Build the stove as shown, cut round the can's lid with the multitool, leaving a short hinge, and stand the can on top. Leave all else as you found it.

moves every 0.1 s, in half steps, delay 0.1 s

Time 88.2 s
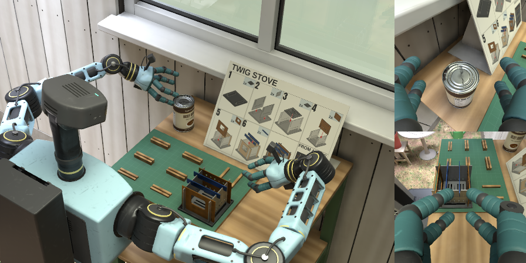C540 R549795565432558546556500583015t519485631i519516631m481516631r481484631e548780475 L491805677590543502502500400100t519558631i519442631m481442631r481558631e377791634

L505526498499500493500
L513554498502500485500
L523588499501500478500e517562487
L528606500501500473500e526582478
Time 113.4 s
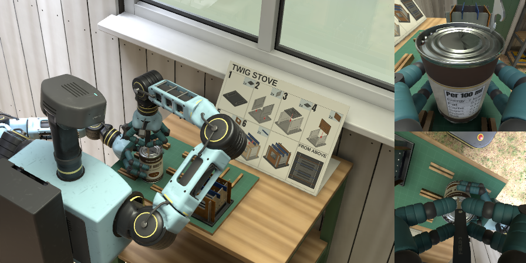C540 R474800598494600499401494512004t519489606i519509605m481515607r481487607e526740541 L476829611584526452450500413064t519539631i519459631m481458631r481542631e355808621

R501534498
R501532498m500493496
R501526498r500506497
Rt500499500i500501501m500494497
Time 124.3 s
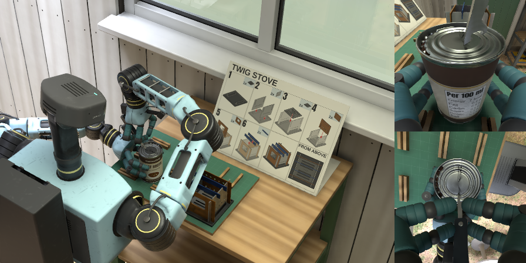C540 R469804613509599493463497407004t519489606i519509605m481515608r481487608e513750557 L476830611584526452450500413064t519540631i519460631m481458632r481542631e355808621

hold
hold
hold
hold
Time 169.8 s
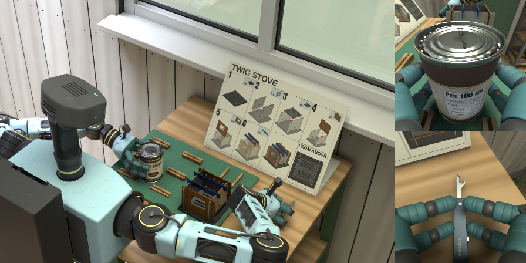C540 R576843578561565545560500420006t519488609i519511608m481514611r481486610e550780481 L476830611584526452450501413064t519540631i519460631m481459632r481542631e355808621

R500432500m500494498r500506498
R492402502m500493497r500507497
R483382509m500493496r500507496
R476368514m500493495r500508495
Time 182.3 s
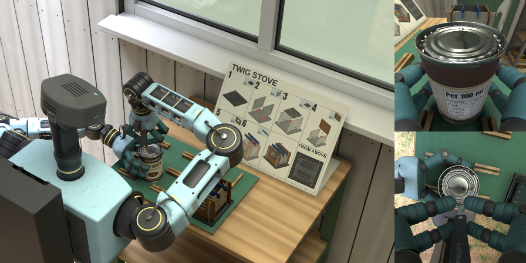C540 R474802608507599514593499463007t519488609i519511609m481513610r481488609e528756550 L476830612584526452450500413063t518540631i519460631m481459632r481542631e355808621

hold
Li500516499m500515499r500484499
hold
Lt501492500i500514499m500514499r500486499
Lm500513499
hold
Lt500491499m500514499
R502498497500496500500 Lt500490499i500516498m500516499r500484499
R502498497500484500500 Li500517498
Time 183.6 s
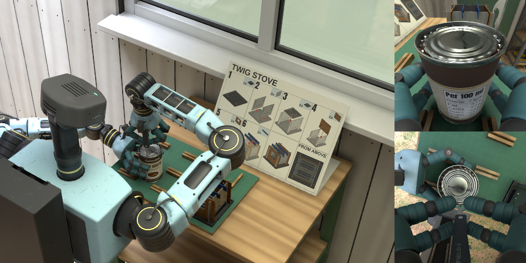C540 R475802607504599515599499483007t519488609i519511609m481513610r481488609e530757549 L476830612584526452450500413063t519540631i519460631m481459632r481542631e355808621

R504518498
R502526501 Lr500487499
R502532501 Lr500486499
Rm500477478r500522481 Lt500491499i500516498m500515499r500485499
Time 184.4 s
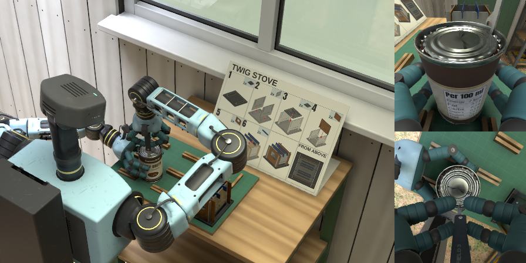C540 R476804607503599515599499489007t519488609i519511609m481513610r481488609e531759549 L476830611584526452450500413063t518540631i519460631m481459631r481542631e355808621

R505478496501470498500 Li500514499m500514499r500486499
R506488497500460500500
R507496499500458500500
R505508498500470500500
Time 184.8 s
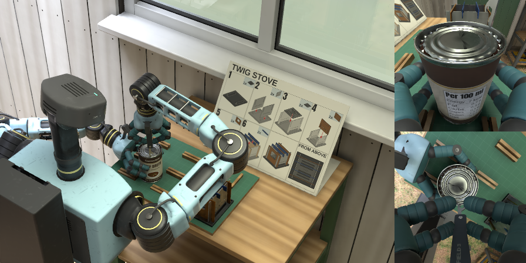C540 R477802607500599515600498510007t519488609i519511609m481513610r481488609e532760548 L476830612584526452450500413063t518540631i519460631m481459631r481542631e355808621

R503518499 Lt500492500i500513499m500513499r500487499
R502526501
R499530502500498500500
R501532503
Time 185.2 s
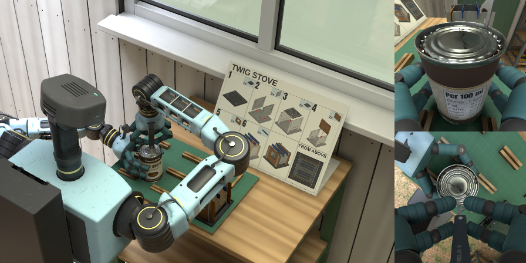C540 R477803607500599515599498514007t519488609i519511609m481513609r481488609e532761548 L476830611584526452451501413064t518540631i519460631m481458631r481542631e355808621

R502526501 Li500515498m500514499r500486499
R502490497
R503474495502496501500
R505472496502484501500
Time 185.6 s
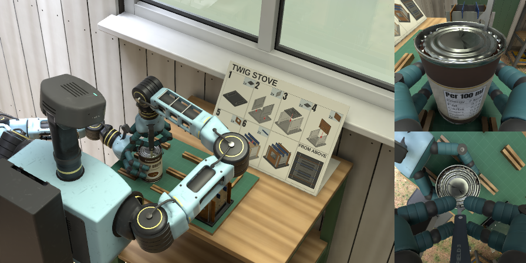C540 R477803608499599515599498516007t519488609i519511609m481513610r481487609e533761548 L476830612584525452450500413064t518540631i519460631m481459631r481542631e355808621

R506478497502470501500r500523481
R505490498502460501500
R506498501500458500500
R504508500500470500500
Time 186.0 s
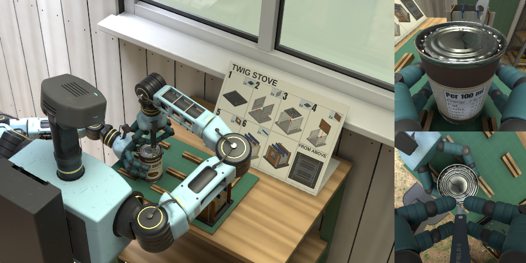C540 R477802608496599515595498533007t519488609i519511609m481513610r481488610e534762547 L476830612584526452450500413064t518540631i519460631m481459631r481542631e355808621

R502518501501482498500m500477477
R500526500
R499532502
Rr500522480
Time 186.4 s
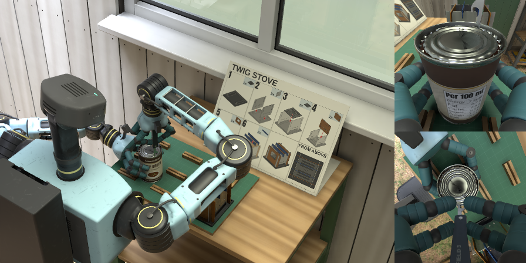C540 R478803608496599515592498540007t519488609i519511609m481513609r481488609e534763547 L476830611584526452451501413064t518540631i519460631m481459631r481542631e355808621

R501526503
R502490497
R503474495
R503472495
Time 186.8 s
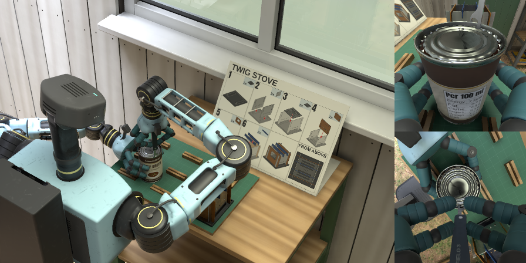C540 R478804608496599515592498540007t519488609i519511609m481513609r481488610e534763547 L476830611584526452450500413064t518540631i519460631m481459631r481542631e355808621

Rr500523479
hold
hold
R501498498
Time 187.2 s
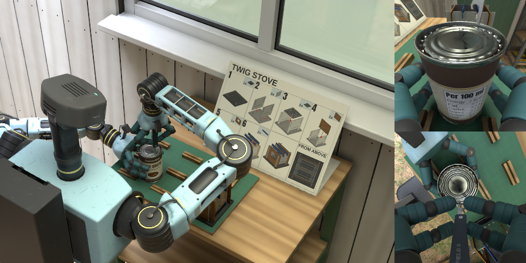C540 R478802608496599515592498540007t519488609i519511609m481513609r481488610e534762547 L476830612584526452450500413064t518540631i519460631m481459631r481542631e355808621

hold
R501498498500498500500
R503500499499484502500r500522478
R504500500499470502500
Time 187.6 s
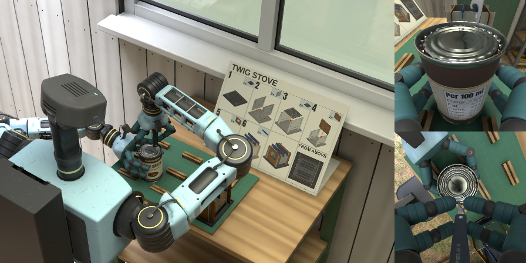C540 R478801608495599515591498542007t519488609i519511609m481513609r481488610e534762547 L476830612584526452450500413064t518540631i519460631m481459631r481542631e355808621

R508500502499460502500
R508502502500458500500
R503510502500468500500
R502520501
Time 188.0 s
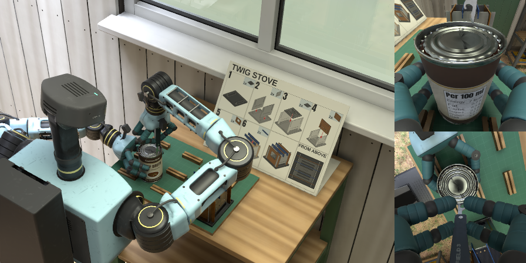C540 R479802608492599513579499561007t519488609i519511609m481513609r481488610e535764547 L476830612584526452450500413064t518540631i519460631m481459631r481542631e355808621

R499528502
R497532501r500522478
R497532501
R499526502
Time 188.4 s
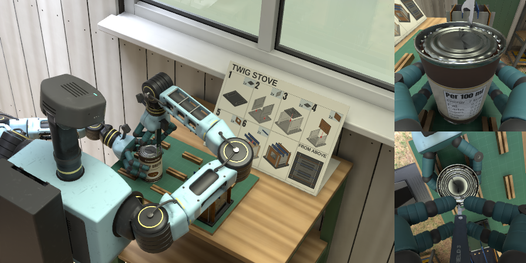C540 R478805609492599512578499563007t519488609i519511609m481513609r481487609e535766547 L476830611584526452450500413064t518540631i519460631m481459631r481542631e355808621

R504492498
R504476498502498501500
R505474498502484501500
R504478500502470501500m500477478
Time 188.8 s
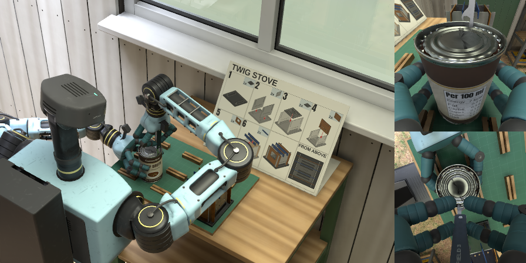C540 R479803609491599513576499565007t519488609i519511609m481513609r481488609e535765547 L476830612584526452450500413064t518540631i519460631m481459631r481542631e355808621

R506488501502460501500
R505498503500458500500
R502508504500470500500e499504502
R499518502500482500500
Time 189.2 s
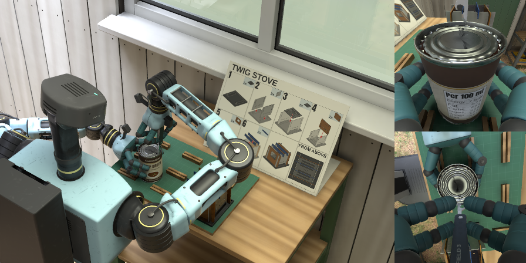C540 R480802609489599511562499578007t519488609i519511609m481513609r481488609e535766547 L476830611584526452450500413064t518540631i519460631m481459631r481542631e355808621

R497526501
R498532499
R497532501
R500528500
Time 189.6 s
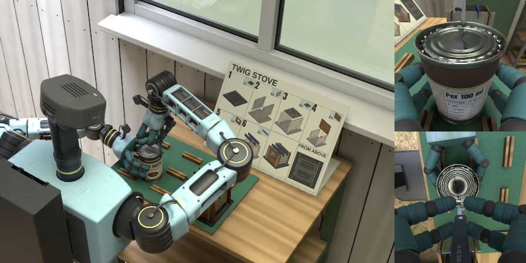C540 R479805610489599510559498581007t519488609i519511609m481513609r481488609e534767548 L476830611584526452450500413064t518540631i519460631m481459631r481542631e355809621

R502492497 Lt500489499i500517499m500516499r500483499
R504476498501498503500r500523479
R504474500501484503500
R504478500502470501500
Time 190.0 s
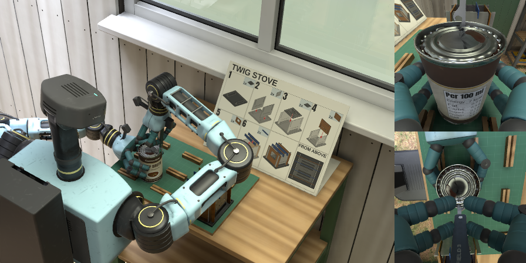C540 R480803610488599510556499583007t519488609i519511609m481513609r481488609e534766547 L476830612584526452450500413063t518540631i519460631m481459631r481542631e355808621

R503488502500460500500
R504498505500458500500 Lt500490499i500516499m500515499r500484499
R501508503500470500500
R499520502
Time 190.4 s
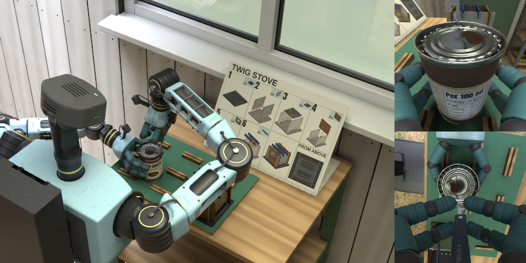C540 R480802611486599507539499592007t519488609i519511609m481513610r481488609e534767548 L476830612584526452450500413063t518539631i519460631m481459631r481542631e355808621

R498526499
R497532498 Li500515499m500514499r500485499
R497532501
R497528501
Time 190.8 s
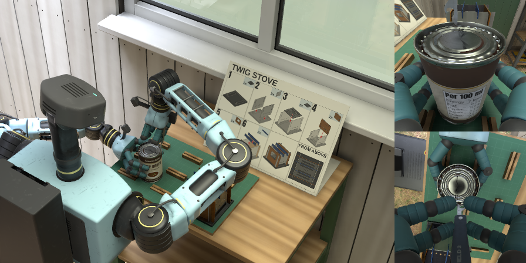C540 R480805611486599507537499593007t519488609i519511609m481513609r481488609e534768549 L476830611584526452451500413063t518539631i519460631m481458631r481542631e355808621

R503492499
R505476498
R505474498r500523479
hold
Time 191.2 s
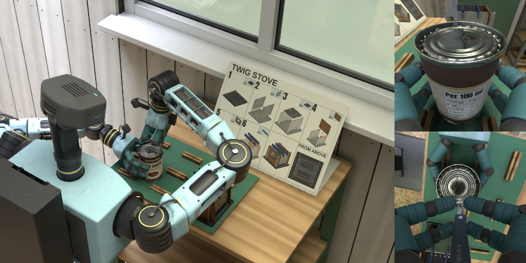C540 R480803611486599507537499593007t519488609i519511609m481513610r481488609e534768549 L476830612584525452450500413063t518539631i519460631m481458631r481542631e355808621

hold
hold
hold
hold
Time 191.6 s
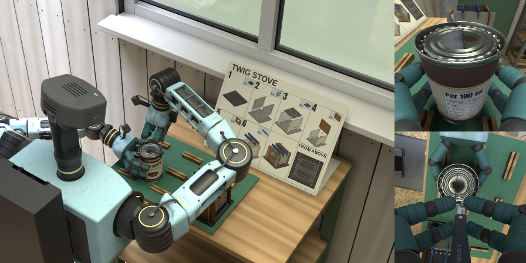C540 R480802611486599507537499593007t519488609i519511609m481513610r481488609e534767548 L476830612584526452450500413063t518539631i519460631m481458631r481542631e355808621

hold
hold
hold
hold
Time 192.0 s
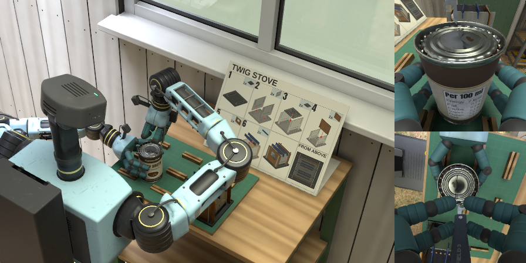C540 R480802611486599507537499593007t519488609i519511609m481513610r481488609e534767548 L476830612584526452450500413063t518539631i519460631m481458631r481542631e355808621

hold
hold
hold
hold
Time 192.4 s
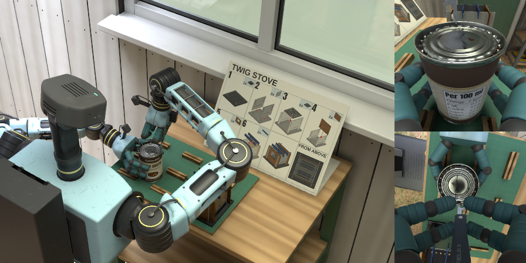C540 R480802611486599507537499593007t519488609i519511609m481513610r481488609e534767548 L476830612584526452450500413063t518539631i519460631m481458631r481542631e355808621

hold
Rm500477477
hold
hold
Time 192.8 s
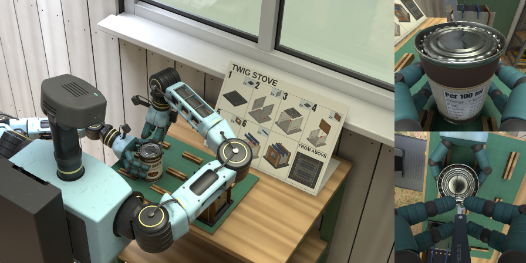C540 R480802611486599507537499593007t519488609i519511609m481513610r481488609e534767548 L476830612584526452450500413063t518539631i519460631m481458631r481542631e355808621

hold
hold
hold
hold
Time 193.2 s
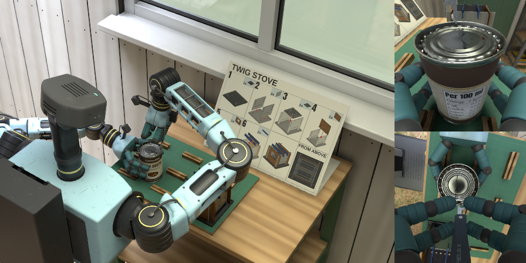C540 R480802611486599507537499593007t519488609i519511609m481513610r481488609e534767548 L476830612584526452450500413063t518539631i519460631m481458631r481542631e355808621

hold
hold
Rr500522478
hold
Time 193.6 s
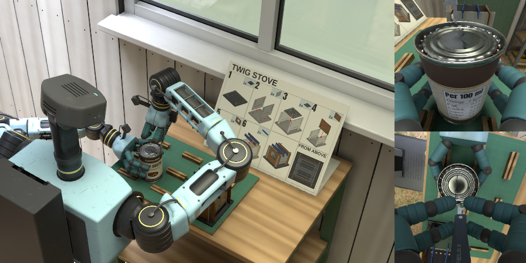C540 R480802611486599507537499593007t519488609i519511609m481513610r481488609e534767548 L476830612584526452450500413063t518539631i519460631m481458631r481542631e355808621

hold
hold
hold
hold
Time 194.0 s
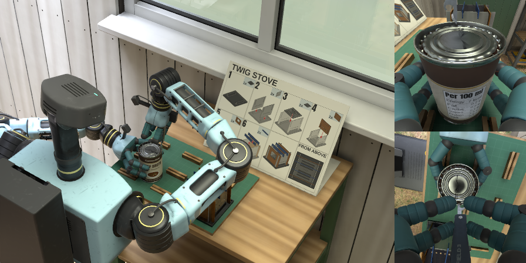C540 R480802611486599507537499593007t519488609i519511609m481513610r481488609e534767548 L476830612584526452450500413063t518539631i519460631m481458631r481542631e355808621

hold
hold
hold
hold
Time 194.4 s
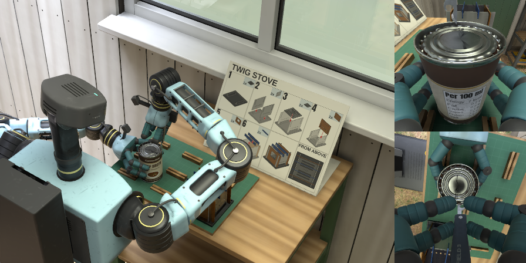C540 R480802611486599507537499593007t519488609i519511609m481513610r481488609e534767548 L476830612584526452450500413063t518539631i519460631m481458631r481542631e355808621

hold
hold
hold
hold
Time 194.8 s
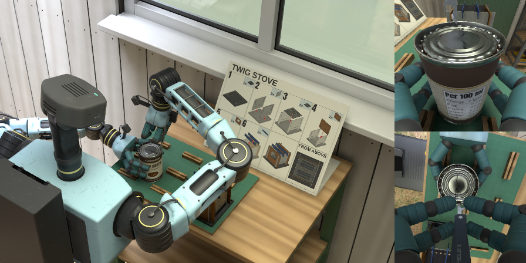C540 R480802611486599507537499593007t519488609i519511609m481513610r481488609e534767548 L476830612584526452450500413063t518539631i519460631m481458631r481542631e355808621

R505478496500504500500
R512460491502514501500
R529458482503536502500
R547472474504560505500
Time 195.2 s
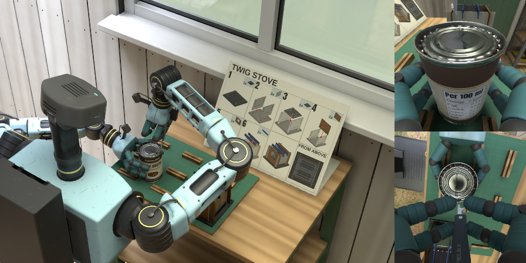C540 R482798610486599509543498590007t519488609i519511609m481513610r481488609e535765547 L476830612584526452450500413063t518539631i519460631m481458631r481542631e355808621

R560488467505578507500
R566496464505586507500
R567498462505590507500m500477476e543492428
R567498462506590506500e539492428
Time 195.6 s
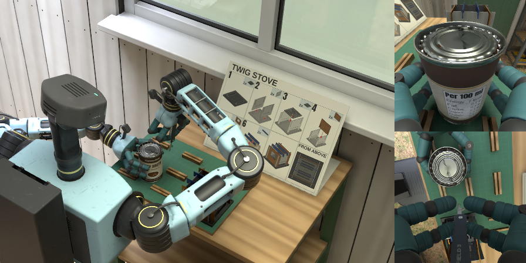C540 R492796605488598518578498563007t519488609i519511609m481513610r481488609e542765537 L476830612584526452450500413063t518539631i519460631m481458631r481542631e355808621

R567498462507590504500
R567498462507590504500
R569500463508592502500
R567500462509592500500
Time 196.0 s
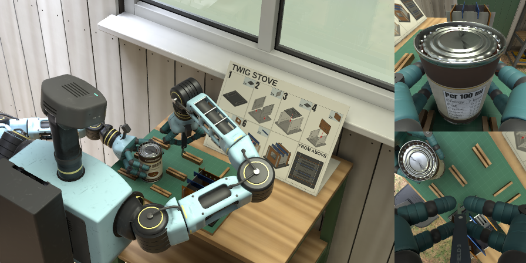C540 R503796600496597526598499518007t519488609i519511609m481513609r481488609e547764526 L476830612584526452450500413063t518539631i519460631m481458631r481542631e355808621

R566498464510592499500
R566498464510590499500
R566498464508590498500r500522477
R566498464506590497500
